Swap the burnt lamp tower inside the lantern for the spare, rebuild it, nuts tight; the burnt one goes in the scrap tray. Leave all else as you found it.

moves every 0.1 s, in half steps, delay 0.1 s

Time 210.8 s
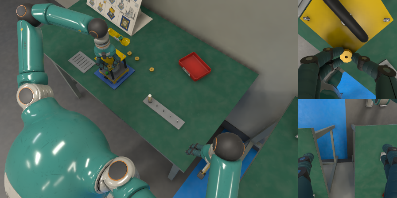C563 R546690283500600500424500565126t500425646i512574647m488574647e525658216 L449703399499600501594501533013t500516644i512485646m488485646e378646420

L500500502500398500500t500486494i500511496m500511496
L500500500500438500500
L500500500500476500500t500487495m500510496
Lt500488495i500510496
hold
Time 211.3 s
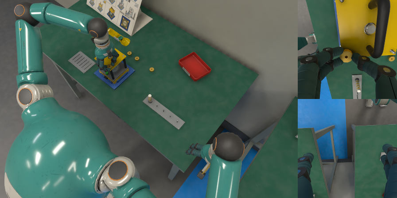C563 R546689283500600500424500565126t500425646i512574647m488574647e525658217 L449703399499600501574500567014t500516644i512485646m488485646e377645419

Lt500491497i500507498m500507498
L500500500500502500500t500497499i500503499m500502499
L500500500500508500500t500501500i500499500m500499500
L502500500500540500500t500502500i500498500m500498500
L502502500500578500500t500502500i500498500m500498500e501506504
L500502498500598500500
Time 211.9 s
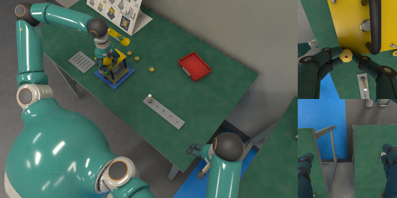C563 R546689283500600500424500565126t500425646i512574647m488574647e525658217 L449703399499600501591500541019t500518645i512482646m488483646e378646419

L500500498500606500500m500499500
L500500498500610500500e503510505
L500500500500610500500t500499500
L498500498500610500500
L498500498500610498500e499512506
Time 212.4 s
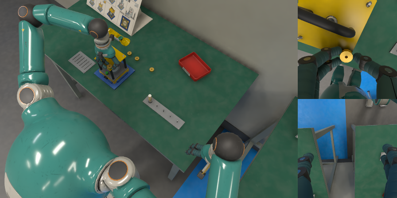C563 R546689283500600500424500565126t500425646i512574647m488574647e525659217 L449703398499600501582502443020t500519645i512482646m488482646e379649421

L498500500500610500500
L498500500500602500500
L500500500500562500500
L500500500500522500500
Le498494498
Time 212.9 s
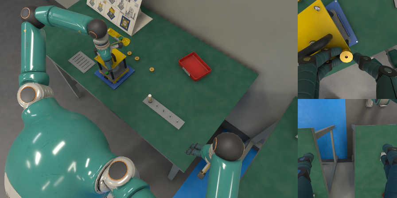C563 R546689283500600500424500565126t500425646i512574647m488574647e525658217 L449703398499600502527502404020t500519645i512482646m488482646e379652422

hold
L500500500500500500500t500500499
Lt500501500i500502500m500499500
Lt500491497i500507498m500507498
L498498500t500483493i500513495m500513495
L498498500500498500500t500479491i500516494m500516494
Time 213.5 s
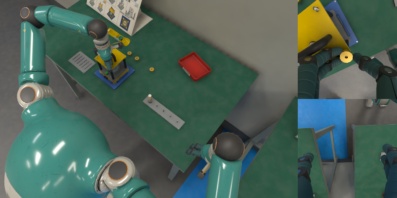C563 R546689283500600500424500565126t500425646i512574647m488574647e525658216 L449703398499600502527502404016t500517644i512484646m488483646e379651422

L500498500500492500500
L500498500500460500500m500515495
L502498500500424500500t500482492
L502498502500402500500t500483493i500513495m500514495e497486493
L502498502500392500500t500484493i500512495m500513495
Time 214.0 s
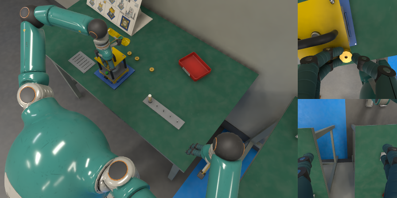C563 R546690283500600500424500565126t500425646i512574647m488574647e525658217 L449703398499600501569502428013t500516644i512485645m488484646e379650421

L502498502500390500500
L500498502500390500500t500483492i500513495e495486493
L500498502500392500500
L500498500500390500500
L500498500500390500500t500484493i500511495m500512495e495484491
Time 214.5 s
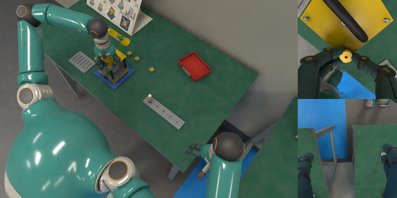C563 R546689283500600500424500565126t500425646i512574647m488574647e525659217 L449703399499600501594501533014t500516644i512485646m488484646e378647420

L500498500500400500500
L500498500500436500500t500485494i500511496m500512496
hold
L500498500500496500500
Lt500486494
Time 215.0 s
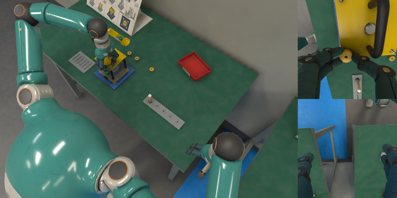C563 R546689283500600500424500565126t500425646i512574647m488574647e525659217 L449703399499600501575500566014t500516644i512485646m488484646e377645419

Lt500487494i500510496m500511496
Lm500510496
Lt500488495i500509497
hold
Lt500489495
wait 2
Lt500494498i500504499m500505499
L500498498500508500500t500499500i500499500m500500501
L500498498500540500500t500501500i500498500m500498500
L500498498500576500500t500502500i500497500m500498500e503506505
L500500498500598500500m500498499
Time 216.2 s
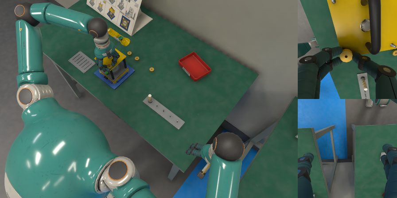C563 R546689283500600500424500565126t500425646i512574647m488574647e525658217 L449702399499600501591500542019t500518645i512482646m488482646e377646419

L500500498500608500500
L498502498500610500500e503510505
L498500498500610500500
L500500498500608498500t500501500i500499500
L498500500500608498500e501512504
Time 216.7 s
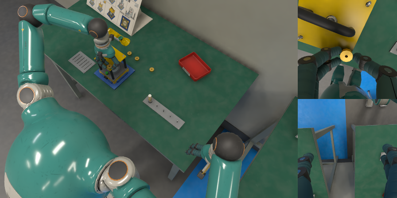C563 R546689283500600500424500565126t500425646i512574647m488574647e525658216 L449703398499600501577501436021t500519645i512481646m488481646e378649421

L498500500500610500500
L498500500500604500500t500501500
L500500500500566500500t500501500m500499501
Lt500502500
Li500499500
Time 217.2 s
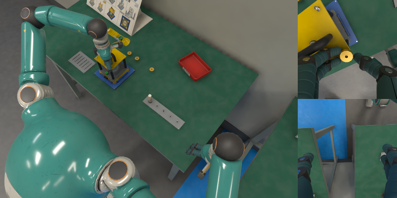C563 R546689283500600500424500565126t500425646i512574647m488574647e525658217 L449702398499600501526502404023t500520645i512480646m488480646e379652422

hold
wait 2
L500502500t500496501i500504500m500504500
hold
Li500504500m500504500
L500500500500492500500t500493497i500506498m500506498e501492496
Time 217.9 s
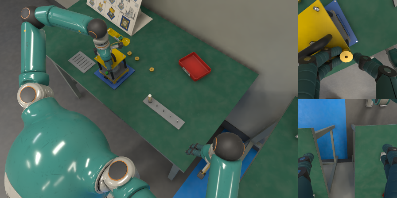C563 R546689283500600500424500565126t500425646i512574647m488574647e525658217 L449703398499600501528502404019t500518646i512482647m488483647e379652422

L500500500500458500500t500488495i500510497m500510497e495488495
L500500500500424500500t500488495
L502500500500402500500m500509497
L502500500500394500500t500490496e499486494
L502500500500392500500m500507498
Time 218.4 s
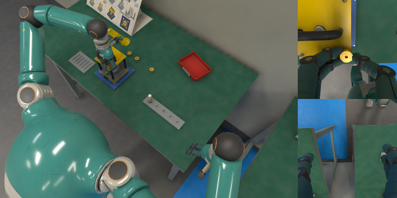C563 R546689283500600500424500565126t500425646i512574647m488574647e525658217 L449703398499600501588501453015t500517645i512484646m488485646e378649421

L502500502500390500500t500491497i500507498
L502500502500390500500t500492497m500506498e495486493
L500498502500390500500
L500500502500390500500t500493498
L500500502498398500500i500506498m500506498e495488493
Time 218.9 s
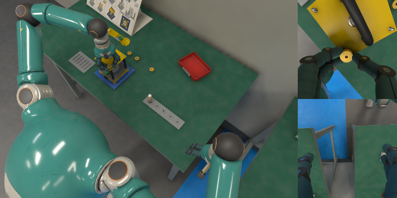C563 R546689283500600500424500565126t500425646i512574647m488574647e525658217 L449703399499600501591500542016t500517645i512484646m488485646e377646419

L500500502500436500500
L500500500500478500500m500505498
Lt500494498i500505499
L500500500500500500500t500495498m500504499
Li500504499
Lt500497499i500503499m500503499
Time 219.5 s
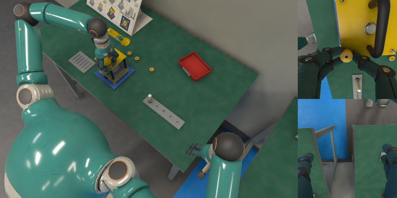C563 R546689283500600500424500565126t500425646i512574647m488574647e525658217 L449703399499600501575500566016t500518645i512483647m488484647e377644419

Lt500499500i500501500m500501500
L500500500500508500500t500501500i500499500m500499500
L500500500500540500500t500502500i500498500m500498500
L500500500500576500500t500503500i500497500m500497500
L500502498500598500500e505510505
L500502498500608500500m500498500
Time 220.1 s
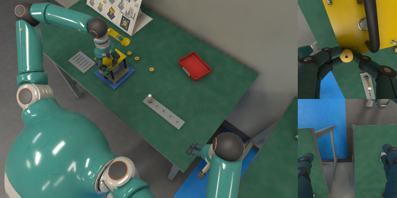C563 R546690283500600500424500565126t500425646i512574647m488574647e525658217 L449703399499600501597501522022t500521646i512481647m488482647e378646420

L500500498500608500500m500498500
L500500498500608500500e503508505
L500500498500610500500
L498500498500612498500
L498500500500610498500e499514506
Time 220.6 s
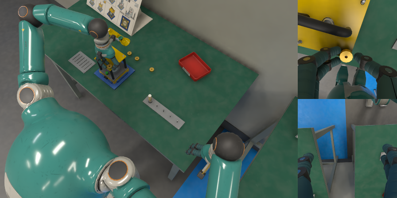C563 R546689283500600500424500565126t500425646i512574647m488574647e525658217 L449703398499600501569502427024t500521646i512480647m488480647e379650422

L498500502500602500500
L498500500500564500500
hold
hold
hold
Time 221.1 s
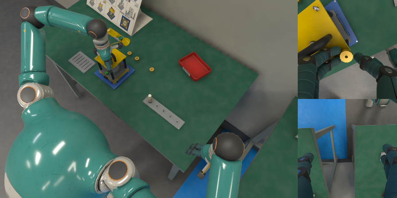C563 R546689283500600500424500565126t500425646i512574647m488574647e525658217 L448703398499600502527502404024t500521646i512480647m488480647e379652422

Lt500496499i500503499m500503499
Lt500487495i500510497m500510497
Lt500496499i500503499m500503499
L502500500500492500500t500487495i500510497m500510497
L502498500500460500500t500479490i500516494m500515494
L502498500500424500500t500478489i500517493m500516493e499486494
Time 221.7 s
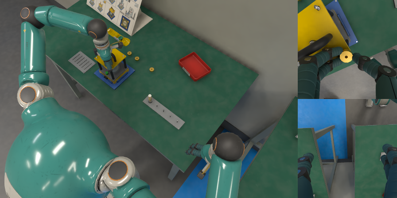C563 R546689283500600500424500565126t500425646i512574647m488574647e525658217 L449703398499600501546502411013t500515644i512485646m488485645e379651422

L502498500500402500500t500479490m500515494
L502498502500392500500t500482492i500515494m500513495
L502498502500390500500t500483493i500514495m500512496e497486493
L500498502500390500500t500484493
L500498502500390500500i500513495m500511496
